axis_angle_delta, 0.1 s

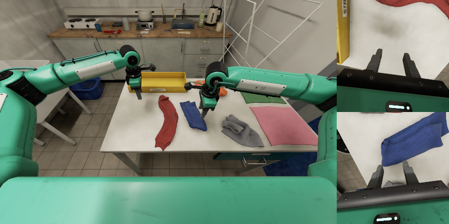R 481 -168 985, 1 0 -100, 100 -3 1, 44. L 601 160 991, -1 0 -100, -99 -12 1, 48. Base. Head 0 52. Camera 131 0 1424, 62 0 -79, 0 -100 0

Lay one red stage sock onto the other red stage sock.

right position: 0.0 0.0 0.0
left position: -2.0 -3.9 -1.1; rotation: 0.00 0.02 -1.00 3.0
base: 0.0 0.0 0.0
head: 0.1 0.0
